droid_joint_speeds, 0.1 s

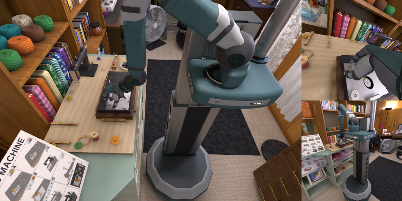R joints 100 51 130 -44 31, 18 -461 964, 27 -21 -94, -56 -82 3, 17, tips 16 24 124, 15 69 125, 6 43 73. Torso joints 838. Base. Camera 545 -262 1606, -66 1 -75, -2 100 2

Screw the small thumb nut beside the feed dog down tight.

[0.01, -0.10, 0.05, 0.04, -0.01, 0.82, 0.001, 0.019, 0.000, 0.007, -0.014, 0.000, 0.000, 0.000, 0.000, 0.001, 0.000, 0.000, 0.00]
